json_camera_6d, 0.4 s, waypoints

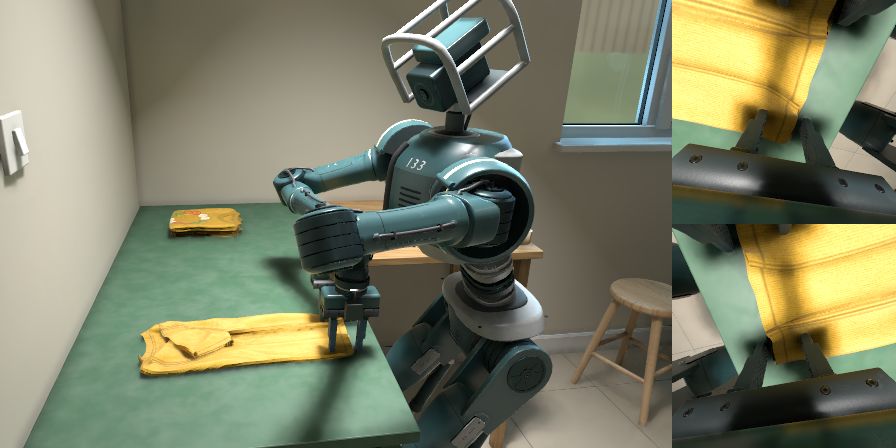R -3 204 1250, -6 96 26, -98 -1 -19, 45. L 19 244 1137, -8 95 31, 98 1 21, 45. Base. Camera 616, 3 -94 -33
{"right": {"position": [-0.003, 0.204, 1.250], "rotation": [0.184, 0.265, -0.947, -0.981, -0.012, -0.194], "gripper": 0.045}, "left": {"position": [0.019, 0.244, 1.137], "rotation": [-0.194, -0.324, 0.926, 0.978, 0.014, 0.210], "gripper": 0.045}, "base": [0.000, 0.000, 0.000]}

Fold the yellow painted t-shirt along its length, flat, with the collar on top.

{"right": {"position": [-0.004, 0.205, 1.250], "rotation": [0.184, 0.266, -0.946, -0.981, -0.006, -0.192], "gripper": 0.036}, "left": {"position": [0.018, 0.245, 1.137], "rotation": [-0.194, -0.325, 0.926, 0.978, 0.011, 0.209], "gripper": 0.038}, "base": [0.000, 0.000, 0.000]}
